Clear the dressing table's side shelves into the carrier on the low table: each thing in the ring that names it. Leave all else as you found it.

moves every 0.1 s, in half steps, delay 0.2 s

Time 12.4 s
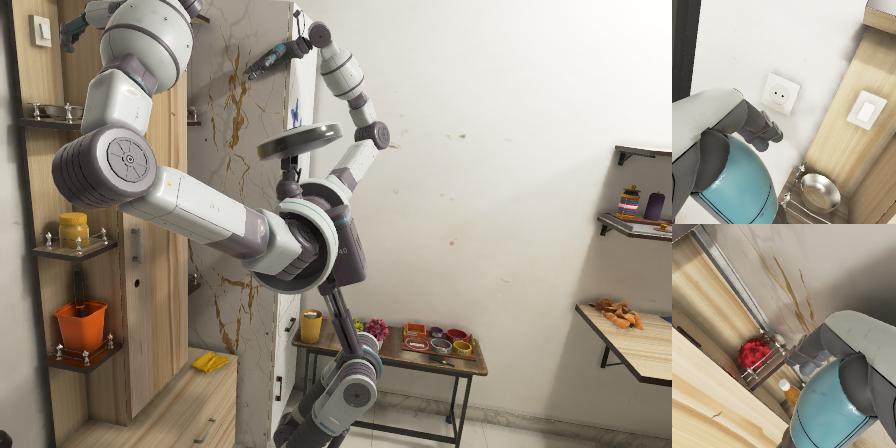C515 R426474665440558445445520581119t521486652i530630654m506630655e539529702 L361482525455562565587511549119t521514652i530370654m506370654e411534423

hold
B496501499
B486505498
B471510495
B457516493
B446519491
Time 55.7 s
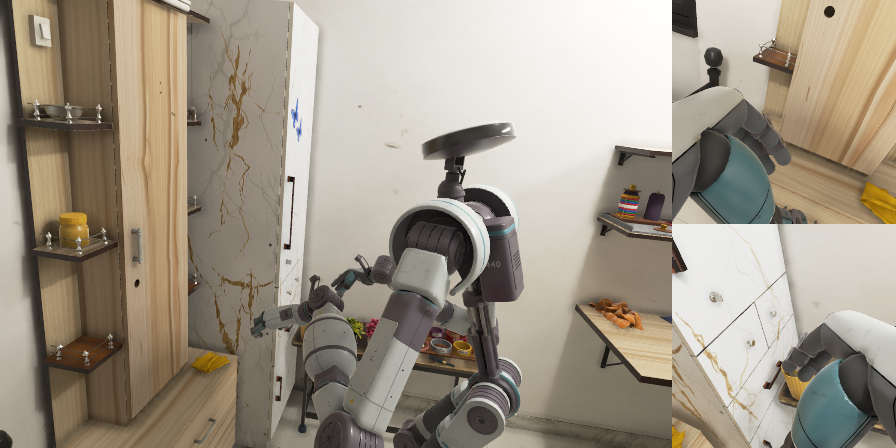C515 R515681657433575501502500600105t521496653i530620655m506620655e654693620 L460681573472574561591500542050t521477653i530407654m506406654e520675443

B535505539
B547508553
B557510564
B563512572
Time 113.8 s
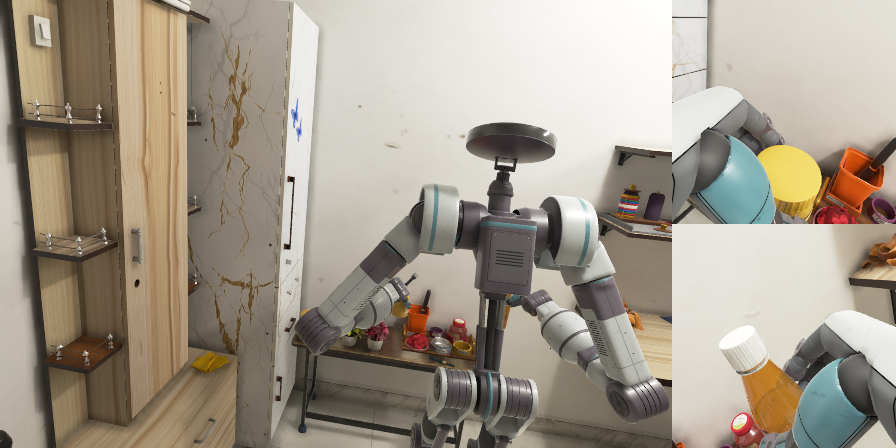C515 R701689676456557569584500554048t522523653i529590654m505591654e726682513 L591703692555571544558505419060t522485653i530407654m505402655e500672561

hold
hold
Rt501519497i500488498
hold
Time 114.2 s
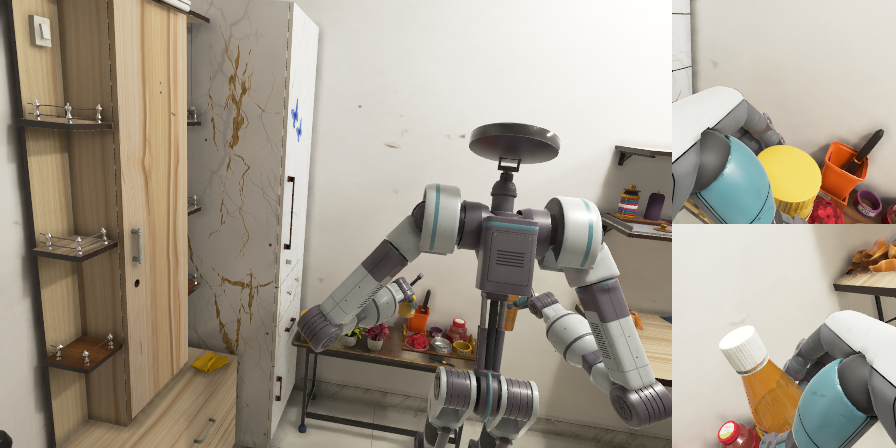C515 R705689674457557570585500552048t522523653i529590654m505591654e726682511 L595703692556571542556505417060t522485653i530407654m505402655e500672563

hold
R489508520500496500500 L510524504500504500500t500480498i499510499m501509498
R476520545500494500500 L522552509500506500500
R461532572498490500500 L533584515500510500500e530526509
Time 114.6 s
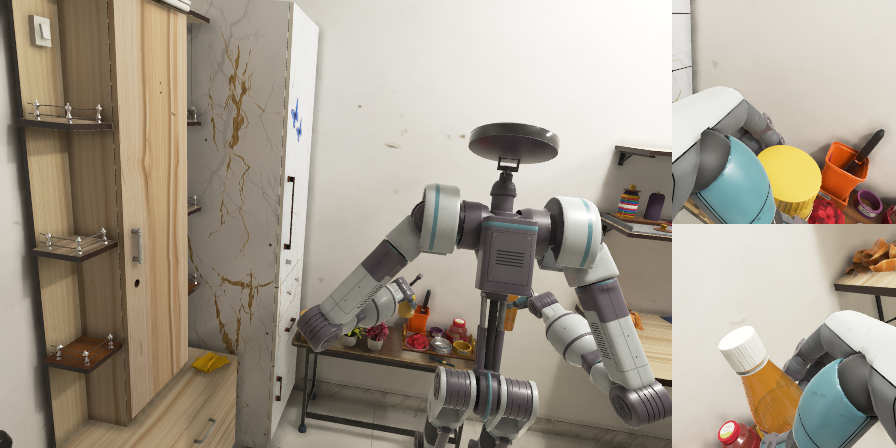C515 R704689674457557570585500552048t522522653i529590654m505591654e726682512 L595703692557571542556505417060t522485653i530407654m505402655e501672563

R455538586498488500500 L539596519500512500500e533526515
R451540592498486500500 L541606516500512500500e535528519
R451540592498486500500 L543604516500512500500
R449542590498486500500e504520598 L543606514500514500500
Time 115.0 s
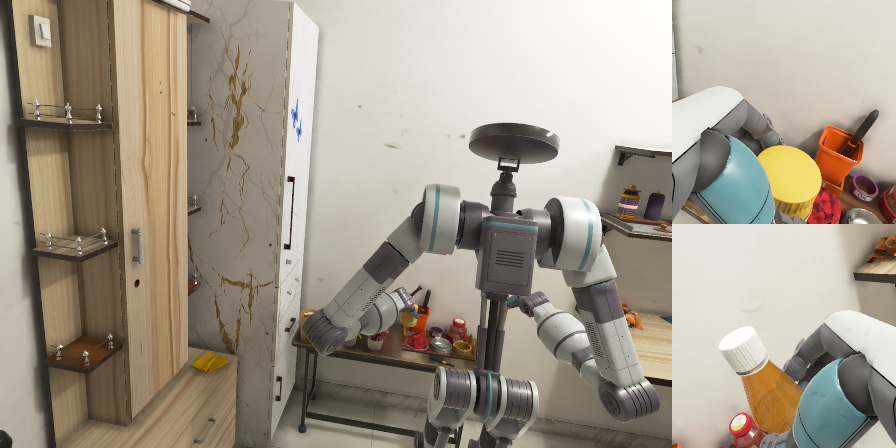C515 R696696688453558566582501558048t522522653i529590654m505591654e726689529 L602719695559571538550505413060t521485653i530407655m506402655e508677565

R449540592500486500500 L541600516500514500500
R451542592500486500500 L535592515500512500500
R451542594498486500500 L530578511500508500500e535522521
R449540592498486500500 L522558509500506500500e525516519
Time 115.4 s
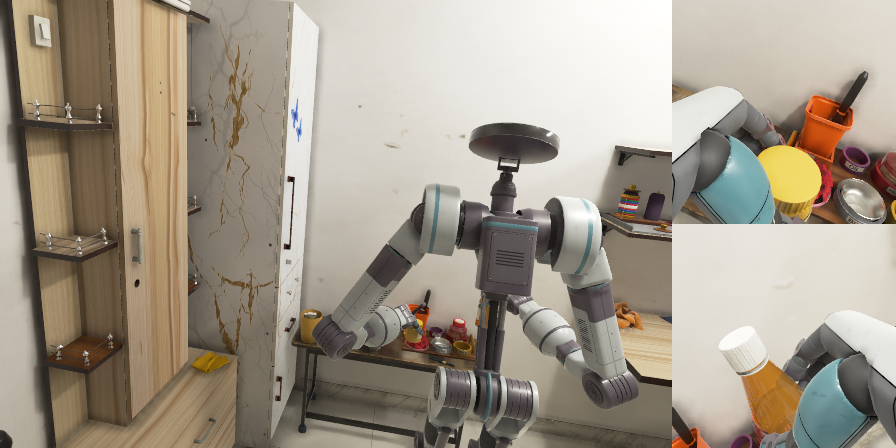C515 R685706709446559560575501566048t522522653i529590654m505591654e725692549 L611742698563571532541505409060t521485653i530407655m506402655e516684570

R449540592498486500500 L516540505500506500500
R451542592498486500500e492496600 L508522504
R451540594498486502500e490490602
R451540592500486500500e488486603
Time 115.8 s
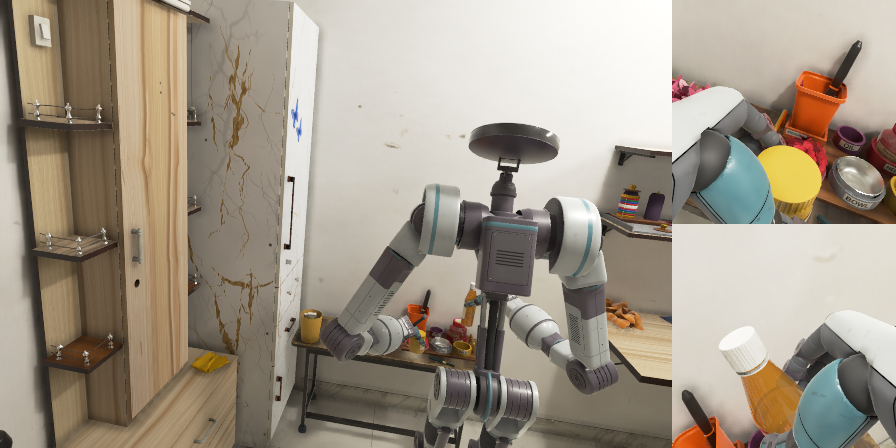C515 R676713725441559554569502573048t522522653i529590654m505591654e723693569 L615751699564571530537505407060t521485653i530407655m506402655e520686572

R451542592500488500500e484484603 Lt502479498
R453544590498488500500e480482601
R459546586498490500500e478478599
R469550575498492500500e475478585
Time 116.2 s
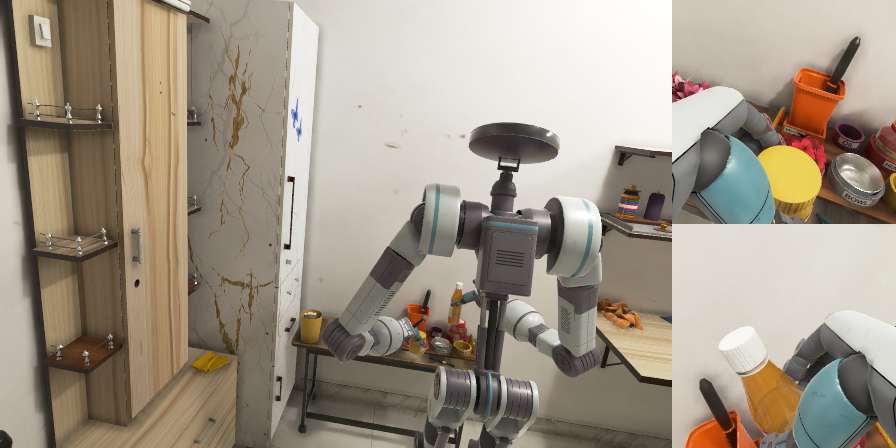C515 R664723746435560547561503580048t522522653i529590654m505591654e720690590 L615752699564571530537505407060t521485653i530407655m506402655e521686572

R480556563e473482569
R490558550500498500500e470486555
R496556540e470488545
R499546530e473490535
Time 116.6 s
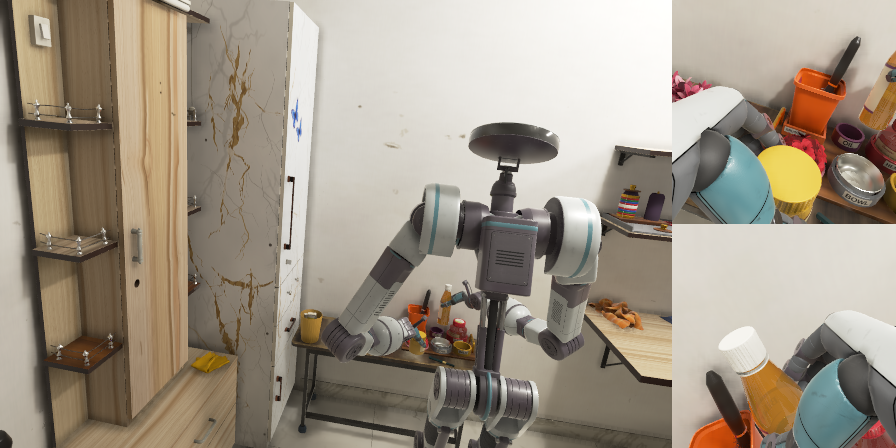C515 R659733758433560544557504582048t522522653i529590654m505591654e715686605 L615752699564571530537505407060t521485653i530407655m506402655e520686572

R499536522t500519497e479494527
R500520512
hold
hold
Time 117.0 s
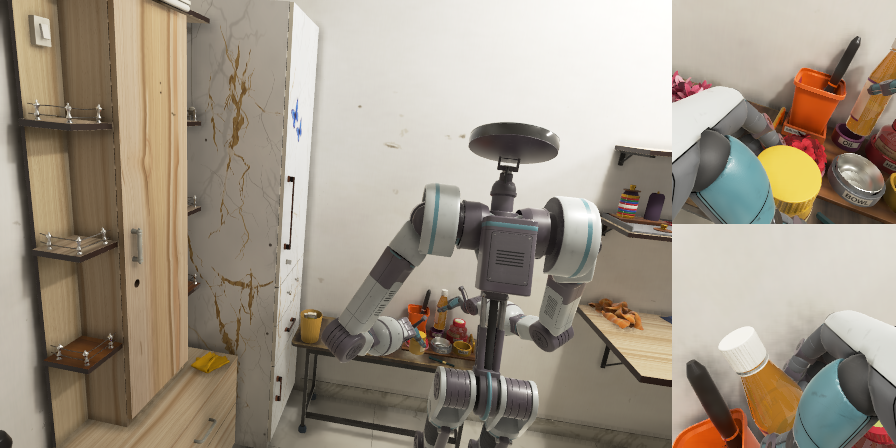C515 R659742764433560544557504582048t520522653i529590654m505591654e712684611 L615752699564571530537505407060t521485653i530407655m506402655e520686572

hold
hold
hold
hold
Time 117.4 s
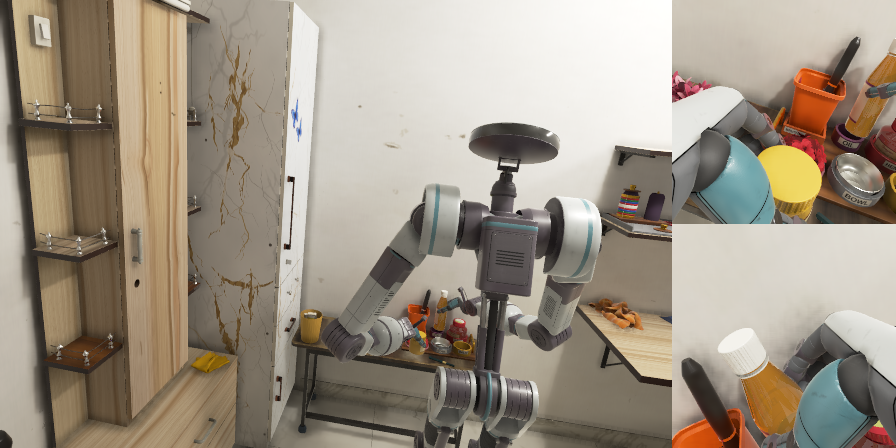C515 R659742764433560544557504582048t520522653i529590654m505591654e711684611 L615752699564571530537505407060t521485653i530407655m506402655e520686572

R498498500t503520497
hold
Lt503479497
hold
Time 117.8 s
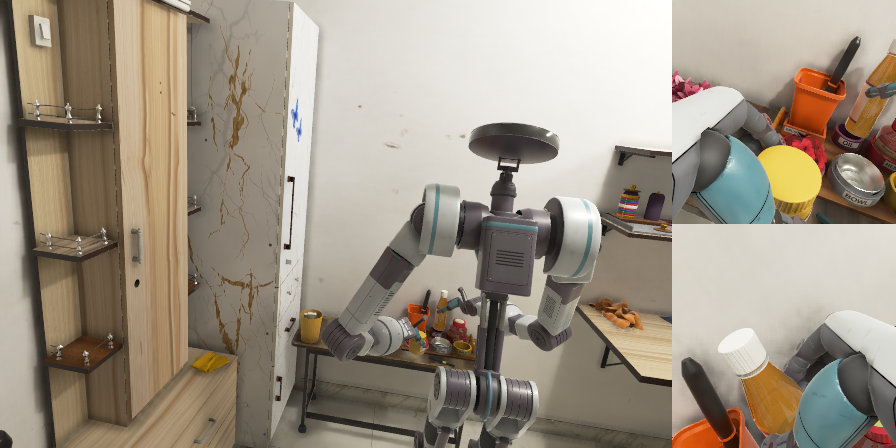C515 R658742764433560544557504582048t521522653i529590654m505591654e711684611 L615752699564571530537505407060t521485653i530407655m506402655e520686572

hold
R506506498508500508500
R510514496517500515500
R514522493521500519500
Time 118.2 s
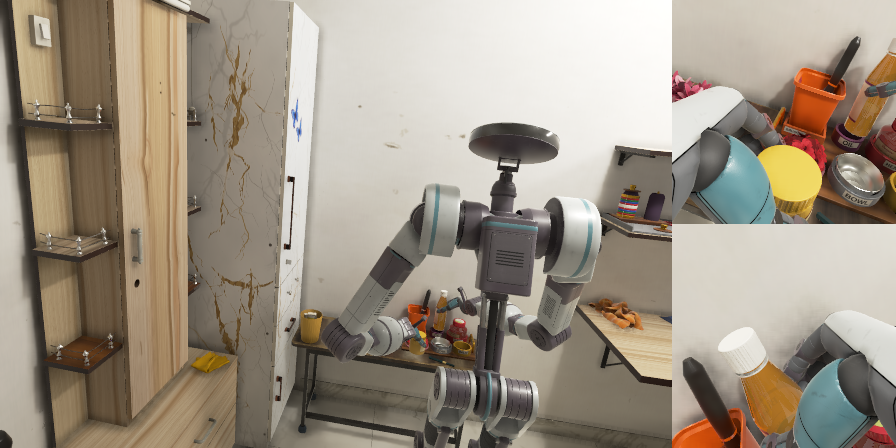C515 R658742764433559544557504582048t521522653i529590654m505591654e711684611 L615752699564571530537505407060t522485653i530407655m506402655e520686572

R510518496521502517500
R508514496514502511500
R502512496 Lt501480498
R506504498
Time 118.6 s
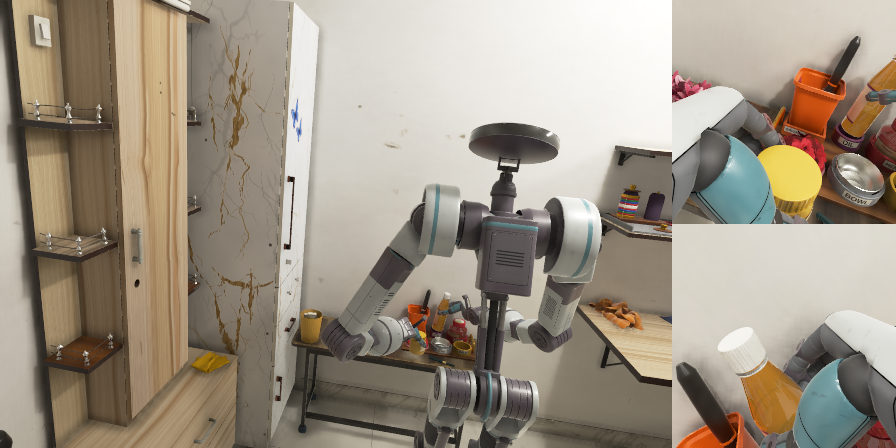C515 R660745763427544552557499582048t521522653i529590654m505591654e710685609 L615752699564571530537505407060t522485653i530407655m506402655e520686573

R506502496
R500506500494500492500
R488506508489500486500
R479506515487500482500
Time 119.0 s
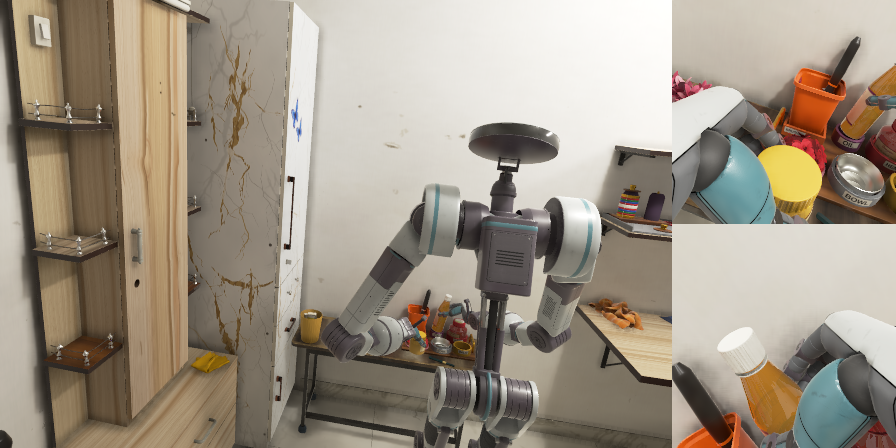C515 R661746763427544552557499582048t521522653i529590654m505591654e710685609 L615752699564571530537505407060t522485653i530407655m506402655e520686573

R480512513489500482500
R484518511491500486500
R490522506494500490500
R496524502
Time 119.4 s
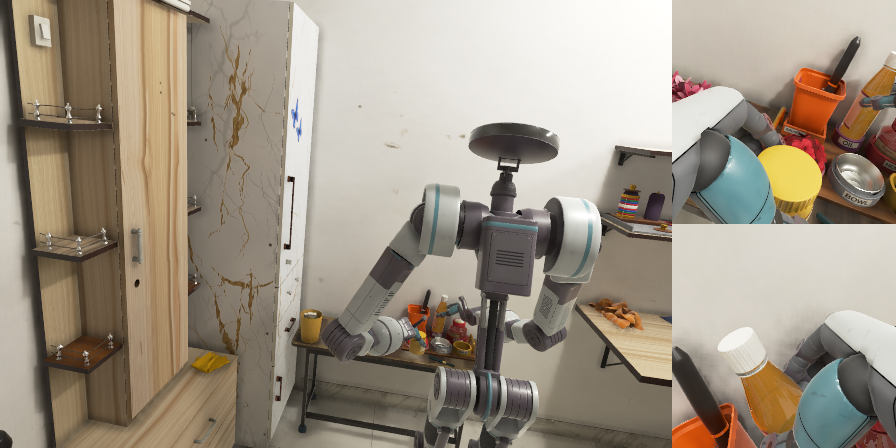C515 R658749765432555548557499582048t521522653i529590654m505591654e705685612 L615752699564571530537505407060t522485653i530407655m506402655e520686572

R498518500
R502512500
hold
hold
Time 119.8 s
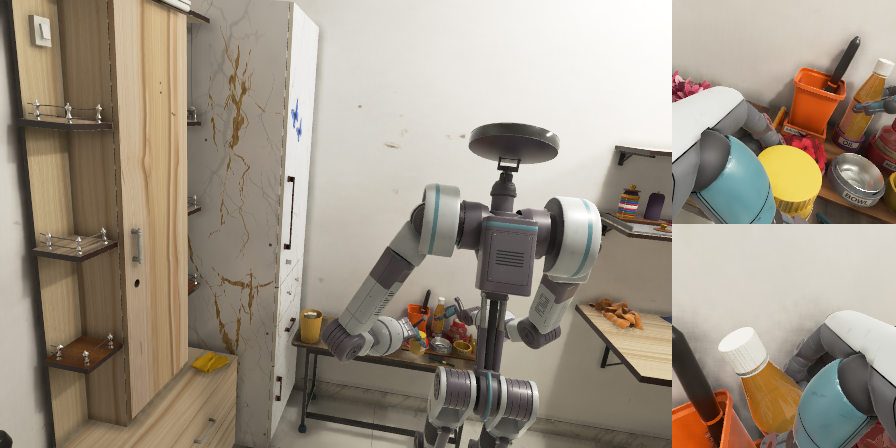C515 R657754765434559547557499582048t521522653i529590654m505591654e702685614 L615752699564571530537505407060t522485653i530407655m506402655e520686572

hold
Rt501510499i500494499m500497499
R500500500t499500500i500499500m500499500
Rt500499500i500501500m500501500
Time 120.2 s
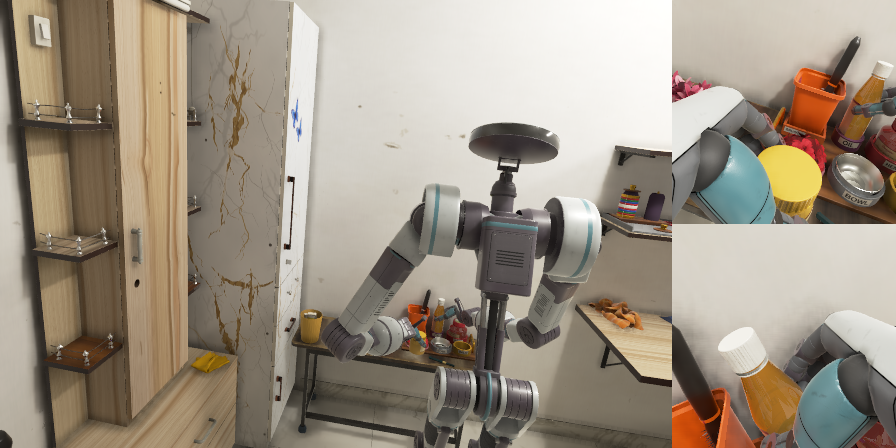C515 R657754766434559547557499582049t521522653i529590654m505591654e702685614 L615752699564571530537505407060t522485653i530407655m506402655e520686572

Ri500501500
Rt500501500i500501500m500501500
Rt501500500i500501500m500501500
Rt500496500i500505500m500505500
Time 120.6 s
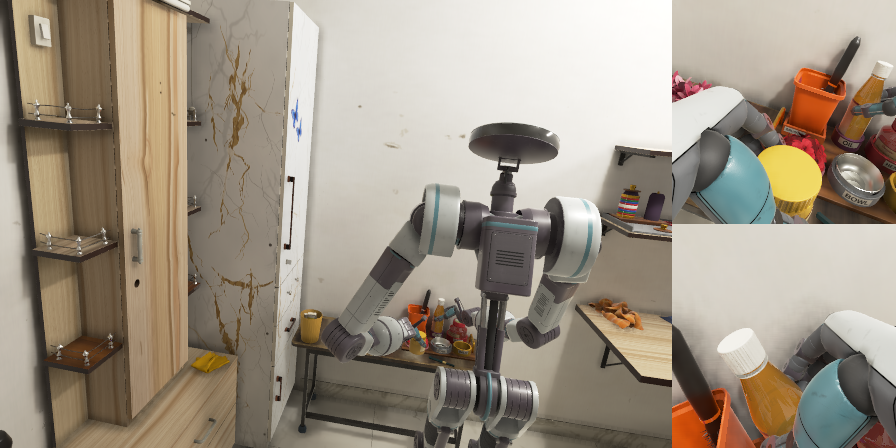C515 R657754766434558547557499582053t521520653i529592655m505593654e702684614 L615752699564571530537505407060t522485653i530407655m506402655e520686572

Rt500493500i500510500m500510500
Rt500491500i500511500m500510500
Rt500495500i500507500
hold
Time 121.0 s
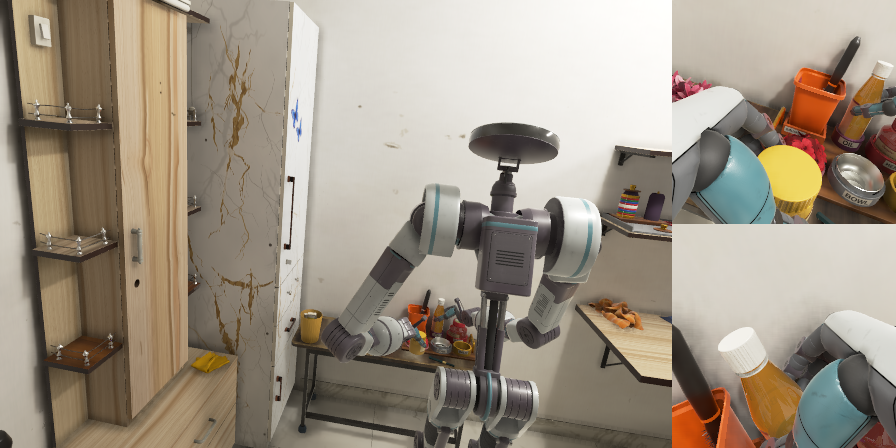C515 R657754766434559547557499582066t521515654i529600655m505600655e702685614 L615752699564571530537505407060t522485653i530407655m506402655e520686572

hold
Rm501500500
hold
Lt500480497
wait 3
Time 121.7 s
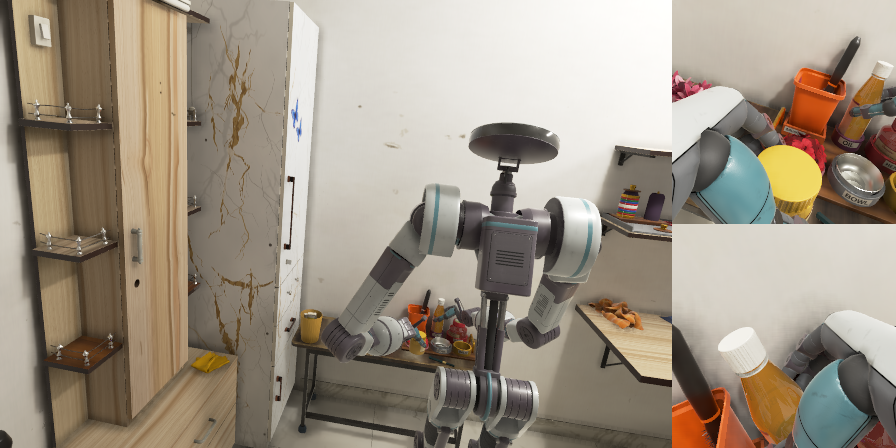C515 R657754766434559547557499582073t521511653i529605655m506604654e702685614 L615752699564571530537505407060t521485653i530407655m506402655e520686572

R510492494
R525478483
R543466466
R550462452
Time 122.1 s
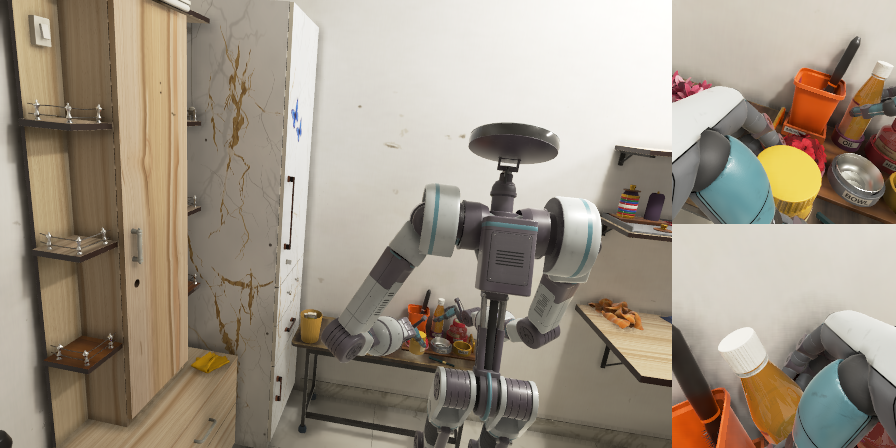C515 R658753765434559547557499582073t521511653i529605655m506604654e705685612 L615752699564571530537505407060t521485653i530407655m506402655e520686572

R551472432 L512496504
R547488412500500502500e565516410 L535490513
R542502396e558518396 L563484524
R542506392e552514392 L587480533
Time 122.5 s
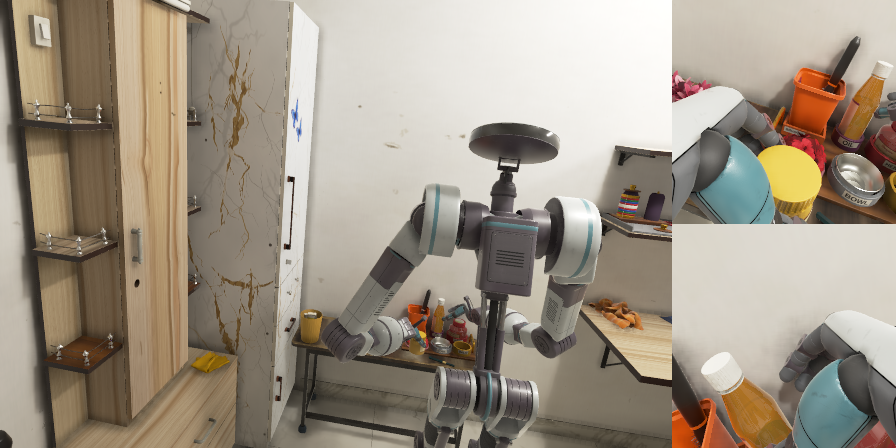C515 R668746754434559547557499582073t521511653i529605655m506604654e717689597 L616751700564571530537505407060t521485653i530407655m506402655e522687574

R542510392500500502500e546510392 L600478538
R542510390e544504392 L604474540
R542510390500500502500e542500392 L602476538
R542510390e540494394 L602476538498500498500
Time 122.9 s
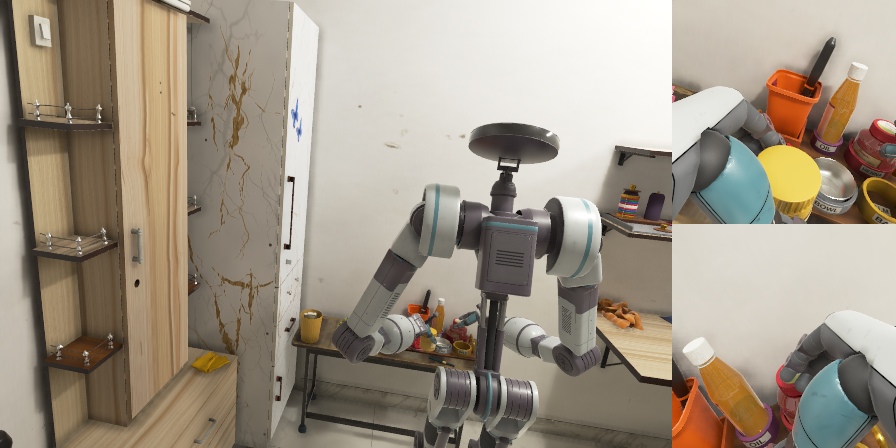C515 R677747733434559548558499581073t521511653i529605655m506604654e725691575 L633748707564571530537505407060t521485653i530407655m506402655e535693582

R542510392502502502500e538488396 L600474538
R542508390e536482397 L600474540
R540510390500500502500e534480399 L600480538
R542510390500500502500e530476401 L600484540t502480498
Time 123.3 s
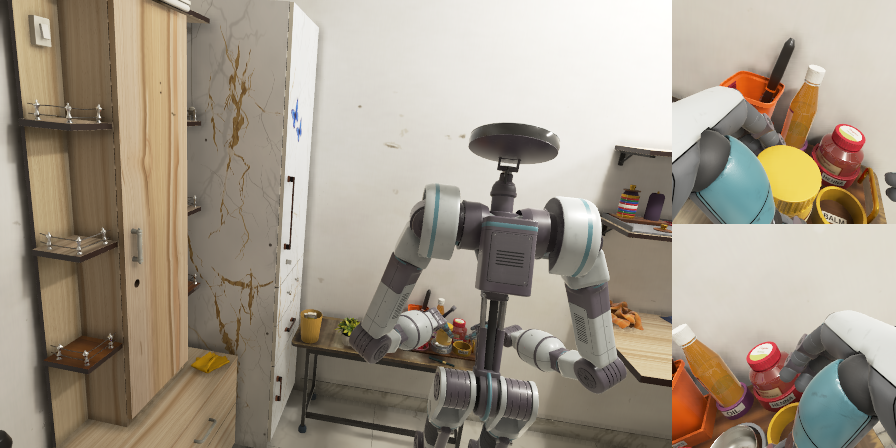C515 R685749711435558549559499581073t521511653i529605655m506604654e732689553 L654743714565570529537504407060t521485653i530407655m506402655e551696592

R540510392 L588500541
R542508394500502502500 L568518543
R538508402 L546542540
R533508413 L529552537
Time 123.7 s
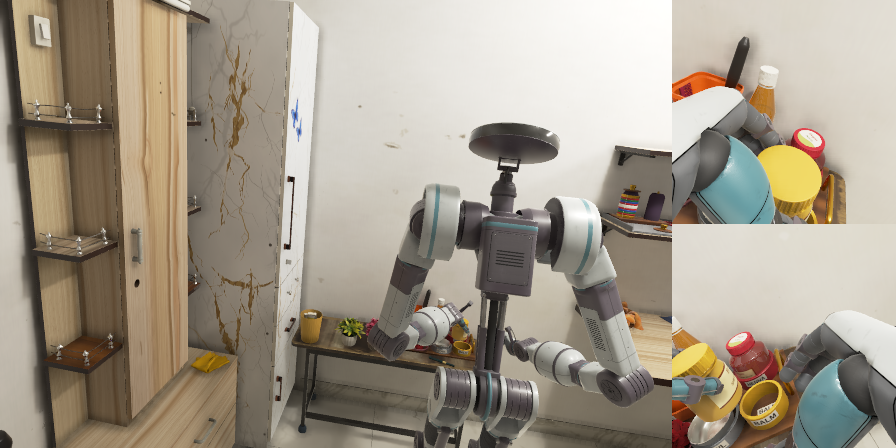C515 R693750689435558549560499580073t521511653i529605655m506604654e737684533 L672742723565570529537504407060t521485653i530407655m506402655e568697601

R527506431 L517548531e537496525
R520506447500500502500 L509542524e527496519
R513504467 L505526516e518496511
L502512506e510498504
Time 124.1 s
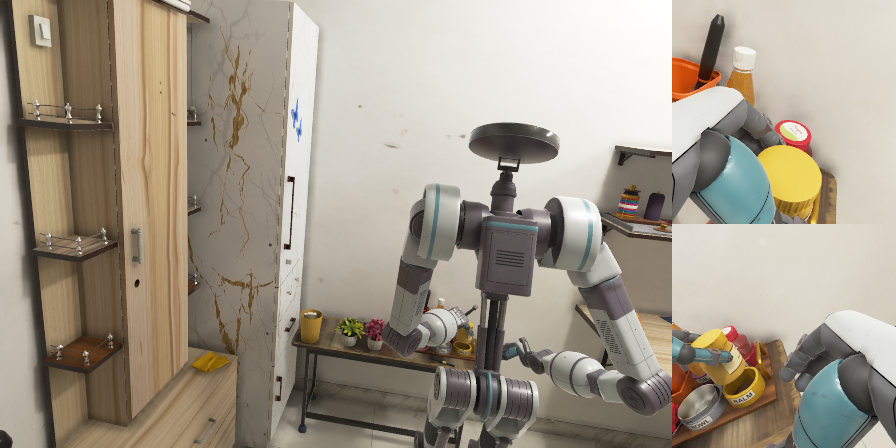C515 R700752672435557550560500580073t521511653i529605655m506604654e740679520 L679752730565571529537504407060t521485653i530407655m506402655e577696606

hold
hold
hold
hold
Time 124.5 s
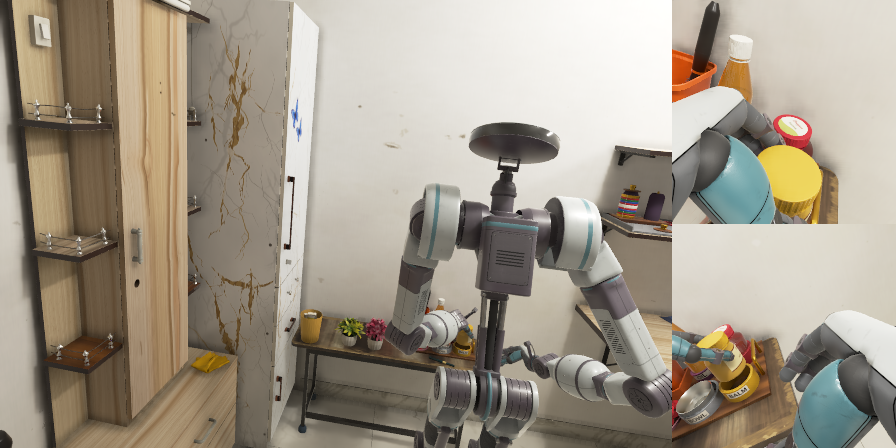C515 R701752670435557550560500580073t521511653i529605655m506604654e740678519 L679754731565570529537504407060t521485653i530407655m506402655e578696607

hold
L498500500
hold
hold
L498498500
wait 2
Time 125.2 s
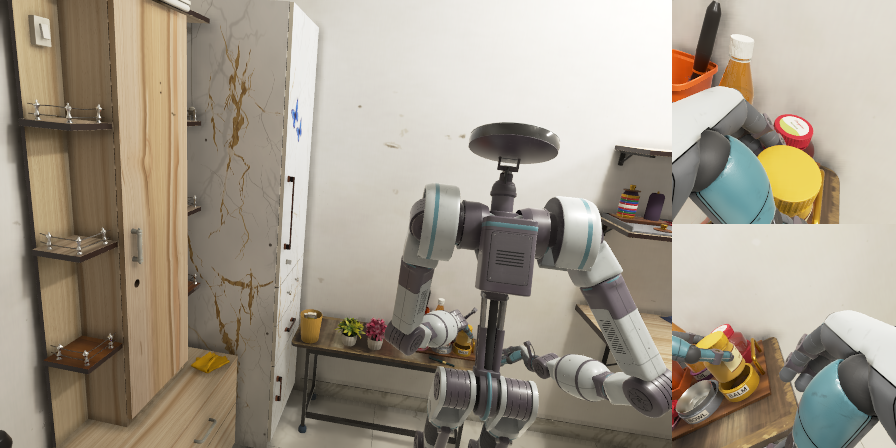C515 R701752670435557550560500580073t521511653i529605655m506604654e741678519 L679754731565571529537504407060t521485653i530407655m506402655e578696607

L504504500496500510500
L508510502493500518500
L514512503489500524500
L510516502489500522500
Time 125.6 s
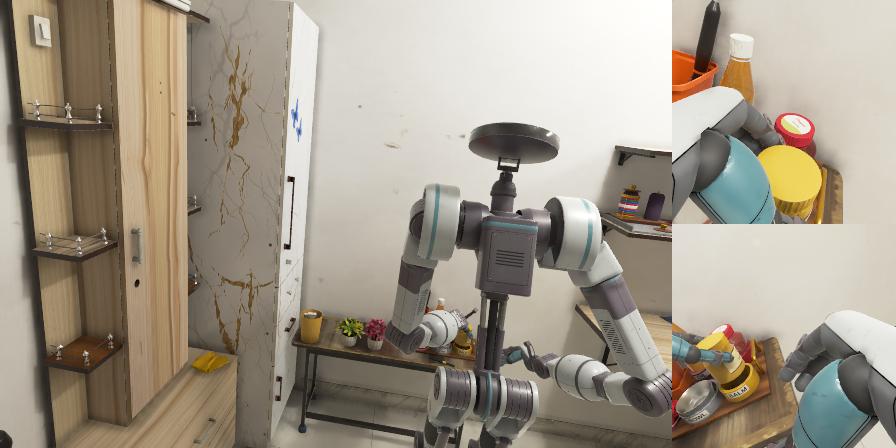C515 R701752670435557550560500580073t521511653i529605655m506604654e741678519 L679755731560575528537504407060t521485653i530407655m506402655e579696609

L508512502493500516500
L504510502
L506506502
L506506502500500498500
